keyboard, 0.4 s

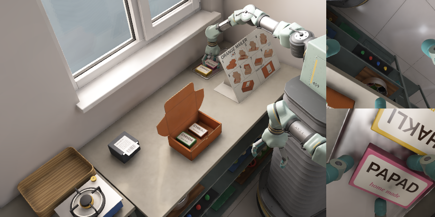R 165 1264 1657, 0 100 0, -65 0 76, 75, tips 0 -46 146, 40 23 147, -39 22 146. L 305 1068 770, 0 100 0, 42 0 -91, 113, tips 0 65 147, 56 -32 146, -56 -32 146. Base. Camera 1291, -9 70 71, 99 13 0

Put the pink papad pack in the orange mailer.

R> x25 thumb 0 8 -1 index -9 -5 -1 middle 9 -4 -1
